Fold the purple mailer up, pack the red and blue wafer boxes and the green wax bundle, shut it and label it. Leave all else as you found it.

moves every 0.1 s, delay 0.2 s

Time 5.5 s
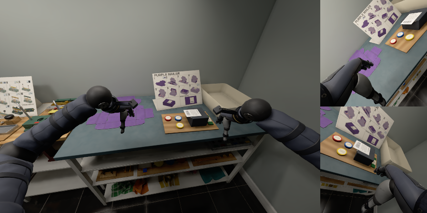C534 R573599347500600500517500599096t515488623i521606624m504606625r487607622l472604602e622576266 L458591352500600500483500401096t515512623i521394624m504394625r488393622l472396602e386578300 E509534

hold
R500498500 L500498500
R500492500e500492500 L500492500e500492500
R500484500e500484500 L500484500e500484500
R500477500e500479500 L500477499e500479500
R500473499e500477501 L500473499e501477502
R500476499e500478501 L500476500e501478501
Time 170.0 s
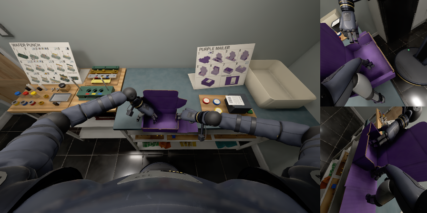C557 R537660329509595530408496539050t514514624i524579626m506579625r490540566l478539560e621583274 L475660326482597482402482502090t515506624i524401625m506401626r490460566l479461559e398595292 E500557

Lm498487500
R501502502
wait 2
R501501501500499501500 Lm497487499
R506500497500497507500
R512498493501494512500
R513496491501493515500 Lm497487500
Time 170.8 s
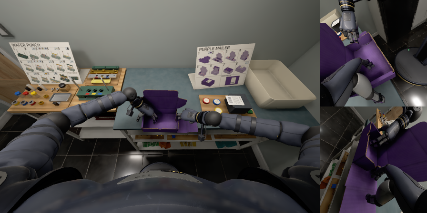C557 R537660329508595530408496538050t514514624i524579626m506579625r490540566l478539560e621583273 L475660326481597483402482502090t515506624i524401625m506401626r490460566l479461559e398595292 E500557

R510495491499493516500
R508495494498494515500 L499512499
R507494495497494514500e499469520
R508495492495494514500e498477515
R510497487494493514500e500486506
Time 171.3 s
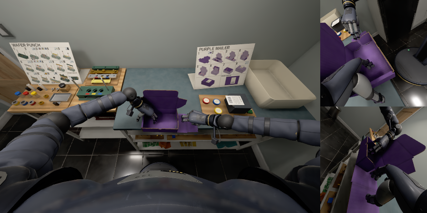C557 R541658324480593530408472527050t514514624i524579626m506579625r490540566l478539560e626570273 L475660326481597482402481502090t515506624i524401625m506401625r490460566l479461559e398595293 E500557

R517500485495493515500e503496496
R524503485495493516500e503505492
R530507489496493515500e501512493
R532510496497492514500e498517496
R521516500497494510500
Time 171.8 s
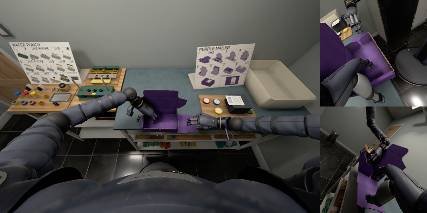C557 R548656316453586519416450520050t514514624i524579626m506579625r490540566l478539560e627564274 L475660326481597483402482502090t515506624i524401625m506401625r490460566l479461559e398595292 E500557

R503521503
R490519505
R485514504
R483508503
R482502503
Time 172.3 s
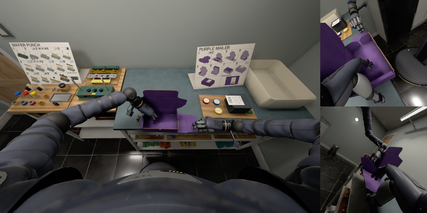C557 R554664315440579511423439515050t514514624i524579626m506579625r490540566l478539560e622574277 L475660326481597483402482502090t515506624i524401625m506401625r490460566l479461559e398595292 E500557

R485488502500500498500
R491473500499500495500
R492465501499500493500
R489465502498500493500e513474487
R484467503498500492500t501501501e509476492 Lm497486499
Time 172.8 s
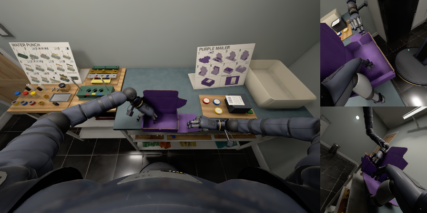C557 R547658315444582511419443516051t515513624i524579626m506579625r490540566l478539560e625568275 L475660326481597482402482502090t515506624i524401625m506401625r490460566l479461559e398595292 E500557

R480469503498500492500e505478498
R475472503498500492500e501482504
R471476504498500492500t501503500e495481515 Lm497485500
R467480504498500492500e489480525
R466484503498500493500
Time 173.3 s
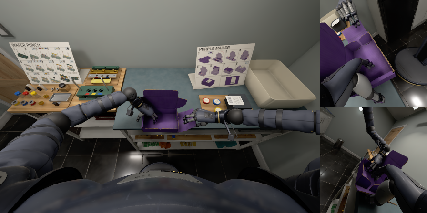C557 R538642315456589509413455517052t515512625i524579626m506579625r490540566l478539560e628559274 L475660326481597482402481502090t515506624i524401625m506401625r490460566l479461559e398595292 E500557

R465489503498500493500t500503499
R465494503498500493500t500503499
R487499502499500497500t500503499
R516503501501500503500
R534508501501500507500 Lm496486500
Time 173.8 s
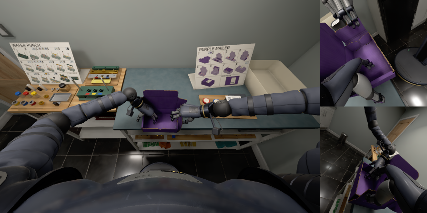C557 R519635316469595506407469518050t515514624i524579626m506579625r490540566l478539560e617549291 L475660326481597482402481502090t515506624i524401625m506401625r490460566l479461559e398595292 E500557

R538512500501500508500
R535516501501500508500
R530519502501500508500t500500501
R519514502501500505500t500499501
R508506502
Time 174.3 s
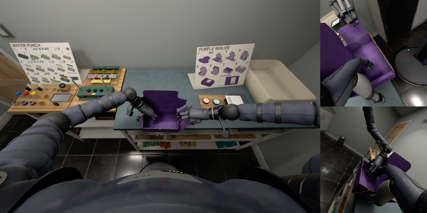C557 R535640315458590508411457518048t515516624i524579626m506579625r490540566l478539560e627558275 L475660326481597483402481502090t515506624i524401625m506401625r490460566l479461559e398595293 E500557

Rt500499500
hold
hold
R500501502 Lm497485499
R506501503500500501500
R522500504500502503500
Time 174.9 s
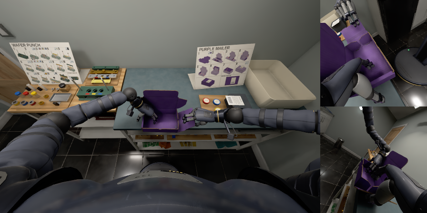C557 R538642315455589509413455517050t515514625i524579626m506579625r490540566l478539560e628559273 L475660326481597483402482502090t515506624i524401625m506401625r490460566l479461559e398595292 E500557

R536500505500503504500
R541504505501504504500
R540510505501505504500
R535516506501506505500
R528524506501506505500
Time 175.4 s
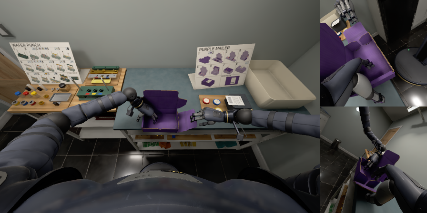C557 R553643317451586512416449521050t515514625i524579626m506579625r490540566l478539560e631559264 L475660326481597483402482502090t515506624i524401625m506400625r490460566l479461559e398595292 E500557

R518532507501505504500
R504531507
R484516507500499501500e491511519 Lm498486499
R470499506500495499500e493501518
R466486507499493497500
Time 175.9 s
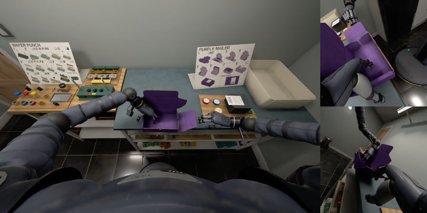C557 R562655319446582518422443526050t515514625i524579626m506579625r490540566l478539560e628567268 L475660326481597483402482502090t515506624i524401625m506400625r490460566l479461559e398596292 E500557

R468480508498492495500 Lm497485500
R469478508498491495500
R468479508499491494500
R467482508499492494500
R468487507499493494500m501501500
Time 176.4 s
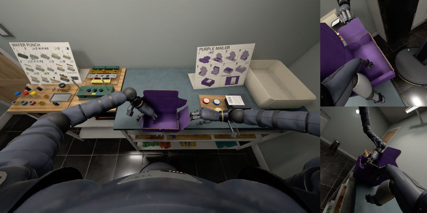C557 R546648321449586510416448517050t515514625i524579626m506579625r490540566l478539560e626563275 L475660326481597483402481502090t515506624i524401625m506400625r490460566l479461559e398595293 E500557

R473493506499493494500
R478498505499494495500e487497519
R479502504499497496500e488500516
R480505504499500496500m500502500
R482508504500500495500
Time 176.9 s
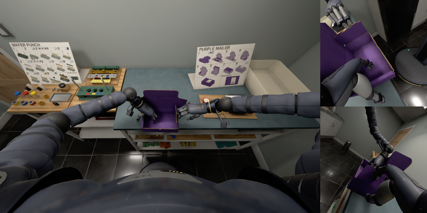C557 R531642324458591502409458506049t515514625i524579626m507578625r490540566l478539560e620557288 L475660326481597482402482502090t515506624i524401625m507400625r490460566l479461559e398595292 E500557

R485509504500500495500
R491507504i501505500m499500500
hold
R501502502i500505500
hold
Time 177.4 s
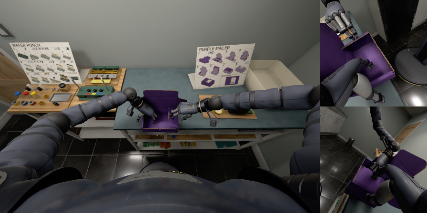C557 R523645325465594502406465505049t515515625i524578625m506580625r490540566l478539560e613557295 L475660326481597483402482502090t515506624i524401625m506400625r490460566l479461559e398595292 E500557

hold
R500507501500500505500t500504500i500497500m500495500
R499512501500500510500t500508499m500496499r500500499l501500499
R497514501500500508500t501520496i499490499m500491498r500500497l501500497
R494512501t502530491i499484497m500486496
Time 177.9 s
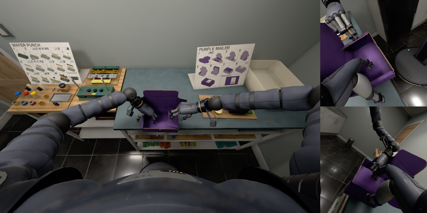C557 R522645324462593502408462505049t515515625i523580625m506579625r490540566l478539560e614559294 L475660326481597483402482502090t515506624i524401625m506400625r490460566l479461559e398595292 E500557

R493510502501500496500t502524493r500500497l501500497
R490508501501501489500t499491502i501503501m500505502r500500502l500500502
R487508501503501484500t499486503i501509502r500500502l500500502 Lm497484499
R487509501504501482500t499485503i501511502
R492509501505501481500t500492501r500500501l500500501 Lm497482498
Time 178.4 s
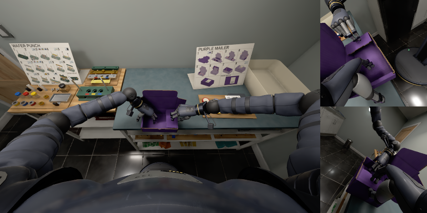C557 R520650324465594504406465506030t515524623i523569624m506570624r490540564l479539558e609561298 L474660327481597483402481502089t515506624i524401625m506403626r490460566l479461559e397596293 E500557

R497508501506501482500i499500500 Lm497484499
R501506501504501489500t501501500i500498500m501501501
R502503502t501508499m500499500 Lm497486499
Rt501515498i500496499m500496499r500500498l500500498
Rt501511498m500497499r500500497
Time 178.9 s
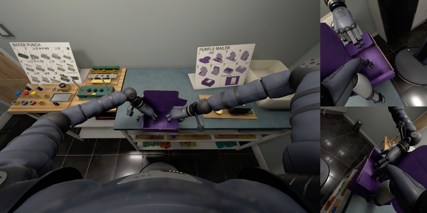C557 R519653324491599513401491505048t515513625i523576626m506575625r490540566l479539559e600550307 L475660326481597483402482502091t515506624i524401625m506399625r490460566l479461559e399595292 E500557

Rt500509499m500497499l501500498
Rr500501498l501501498 Lm497486500
R499501502500500499500
R499503502501500495500m500498500r500501498
R498505501503500492500l500500499 Lm497486500
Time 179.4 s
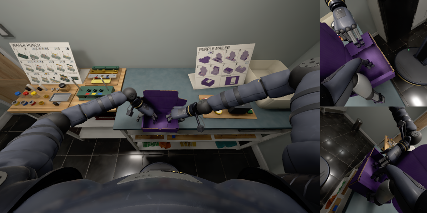C557 R519654324492599513401491506041t515518624i524574625m506574624r490541563l479540557e599550308 L475660326481597482402482502090t515506624i524401625m506400625r490460566l479461559e398595292 E500557

R498506501504500490500r500500498
R498507502504500490500t501507499r500501498l500500498e477490512
R498510502506499487500t501506499i500501500m500501500r500501498e475496512
R498513500507499484500t501505500e471500513
R498515500507498483500t500503500i500502501m500502501e469502513
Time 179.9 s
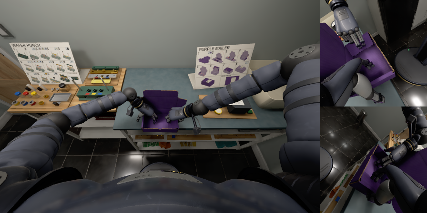C557 R519655324505598518400504506039t515519624i524573625m506572624r490541560l479540555e590544313 L475660327481597483402482502090t515506624i524401625m506401625r490460566l479461559e398595293 E500557

R499514500505498484500t500502500r500499501l500500501e469505511
R500509501503499489500t500502500r500499502l500500502
Rt501501500m500501500r500499503
Rt501503500l501500502
Rt501506499i500497499m500499499l501500501
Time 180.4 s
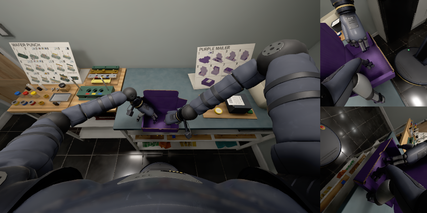C557 R519660324529591529404529505043t514518624i524576626m506574625r490541560l478540555e577545318 L475660326481597483402482502090t515506624i524401625m506400625r490460566l479461559e399595292 E500557

Rt501511499i500494499m500496499r500500499l500500499
R502503502t502520496i499490498m500492498r500501498
R503502501t502520496i499490498m500492498l500500498e507506498
R503502501t502520496i499489499m500491498r499501498
R501501501t502519496i500492499m500494499l500501498
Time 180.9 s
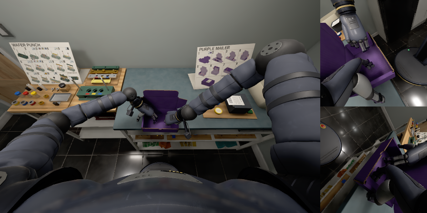C557 R520660324530591529405530505037t514521624i524574625m506572625r490541561l478540555e576545318 L475660326481597483402482502090t515506624i524401625m506400625r490460566l479461559e398595292 E500557

R500501501t503519495i500492499m500493498r500500498e507504498
R501501501t503521494i499490498m499491497e510506497 Lm498485499
R503500501500500501500t503522493i499489497m499490497e511506496
R503499501500500502500t503523493i499488497m499489497r500501499e514505495
R503498501500500503500t503524492i499488497m500489497l501500499e516504494
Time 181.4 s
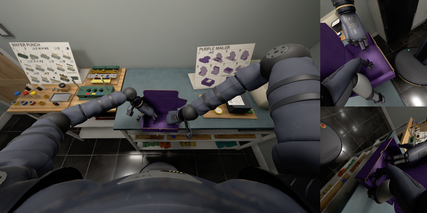C557 R521660324530591529405530506025t515527623i523568625m506567624r490542559l478541553e581547317 L475660326481597483402482502090t515506624i524401625m506400625r490460566l479461559e398595292 E500557

R503497501500500504500t503524492i499488497m500489496e516505494 Lm497486500
Rt503525491i498488497m500488496e510502496
Rt502525490i498488496m500488495r500500499
Rt502525489i498488496m500488495
Rt503526489i499489497m499489496l500501499
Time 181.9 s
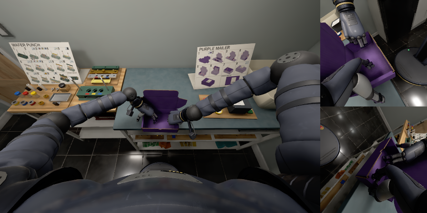C557 R522659324525592529403524506012t516534623i523562624m506561623r490542558l479541552e588550313 L475660326481597482402481502090t515506624i524401625m507401625r490460566l479461559e398595292 E500557

Rt503526489r499501499
Rt502522492i500494499m499493498e504504498
Rt502518493i500497499m500496498e511513494
Rt501516494i500498499m501497499r500500499e517520490 Lm496485499
Rt501514495i500499499m501498499e520523487
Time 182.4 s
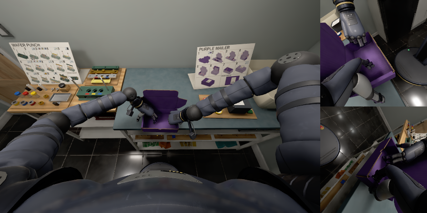C557 R523659324525592529403525506005t515536623i523557624m505556623r490543557l478542551e591552312 L475660326481597482402481502090t515506624i524401625m507401625r490460566l479461559e398596292 E500557

Rt501512496i500499500m500498499e518525486
Rt500511496m500499499e517526485
Rt500510496i500499500e515527484
Rt500510497i500500499e514527483
Re512528482
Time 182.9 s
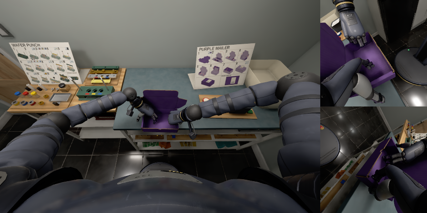C557 R523659324525592529403525506006t515536623i523558624m506557623r490543556l478542551e601565304 L475660326481597482402481502090t515506624i524401625m506401625r490460566l479461559e398595292 E500557

Rt500510497i500501500e510528482
Rt500512497i500499501m500498500e508528481 Lm497484499
Rt500511497e506528481 Lm497484500
Ri499497500e504528480
Rt500511496e502528480
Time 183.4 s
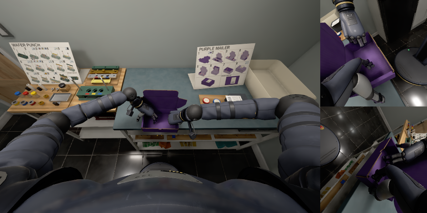C557 R523659324525592529403525506008t515535624i523558624m506557623r490543556l478542551e605577296 L475660326481597482402481502090t515506624i524401625m506401625r490460566l479461559e398595292 E500557

Re500528480
Re499527480
R499500502495500505500e502516484
R500500503490501511500
R500500504489502512500 Lm497484499
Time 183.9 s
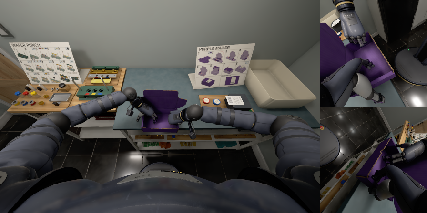C557 R522659324525593529403524505007t514535624i522557624m506556623r490543556l478542551e607592284 L475660326481597483402482502090t515506624i524401625m506401626r490460566l479461559e398595292 E500557

R499501504491502510500i500498499
R499502504492501509500t501511497
R499502504492501508500
R499504504490500509500
R500507504489500511500
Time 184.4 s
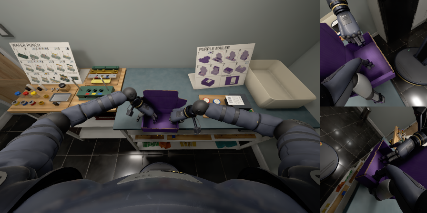C557 R523659324507599512400507505006t514535624i523556624m506556623r490543556l478542551e610590283 L475660327481597483402482502090t515506624i524401625m506401626r490460566l479461559e398595293 E500557

R500509504492500509500
R500512503t502512496m499500500
R500515503t503513496m500499500 Lm498485498
R501517503
R501518502
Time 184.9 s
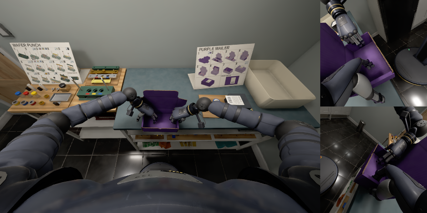C557 R522659325495600502400495505007t513533624i522555624m506555623r490544555l478542551e611591283 L475660327481597483402481502091t515506624i524401625m505400625r490460566l479461559e398595293 E500557

R501519502 Lm499486499
hold
Lm500487500
hold
hold
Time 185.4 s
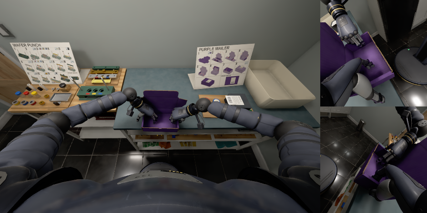C557 R522660325496600504400496504009t515531625i522555624m506555623r490543554l478542551e610591283 L475660327481597483402481502091t515506624i524401625m505399624r490460566l479461559e398596294 E500557

Lm501487500
R501518502t501513496i500502500m500502500l500499501
R503517502t501507498i501504501m500505501r500498506l501499504
R505517502t500502500i501506502m500507502r500497511l501499505 Lm501488500
R504517502t500501500i501505502m500506502r500498510l501498507
R502518502r500498511 Lm501488501
R502518501t500503499r500499511
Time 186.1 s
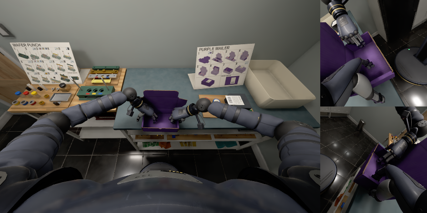C557 R522660325495600504400495505017t515529625i523561625m506561625r490541555l478540556e611591283 L475660327481597483402481501091t515506624i524401625m506399625r490460566l479461559e399595294 E500557

Rr500499512 Lm500489501
Rt500506499r500499513
Rr499500513
Rt500505499i500495500m500496500r499500514 L499512499498501505500
R504515500t500504499i500494500m500495500r500500510 L502511499501501505500m500489500
R504512500495501500500t500503499i500494500m500495500r500500509 L504510498505502504500
